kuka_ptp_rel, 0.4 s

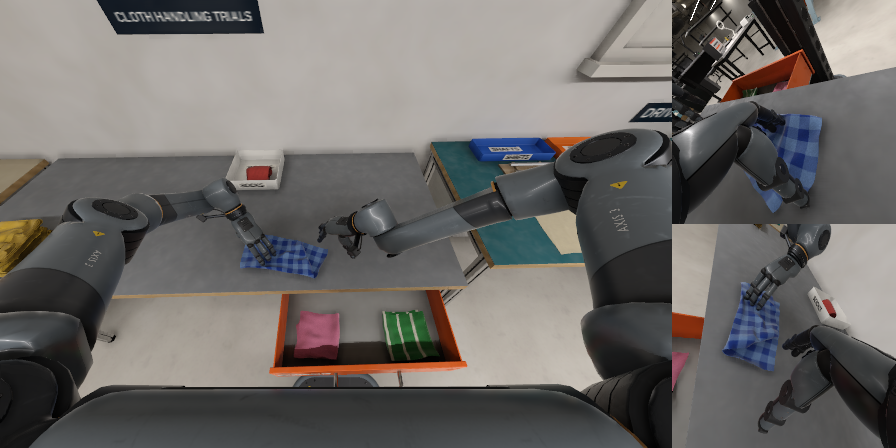R joints 84 48 -119 108 24 -18 73, 504 -3 889, -1 -1 -100, 58 82 -2, 96, tips 17 -13 122, 29 106 123, 6 107 125, -18 107 121. L joints 65 44 -114 39 -29 78 30, 535 279 817, 3 -1 -100, 71 71 2, 96, tips 17 13 122, 29 -106 123, 6 -107 125, -18 -107 121. Torso joints 736. Base. Head 0 52. Camera 124 -1 1484, 62 0 -79, 0 -100 0

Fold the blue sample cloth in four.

R: PTP_REL {A1 -1.87, A2 0.05, A3 2.14, A4 0.83, A5 -1.16, A6 -4.05, A7 2.39}
L: PTP_REL {A1 1.41, A2 2.12, A3 0.18, A4 3.40, A5 -0.61, A6 -0.43, A7 1.97}
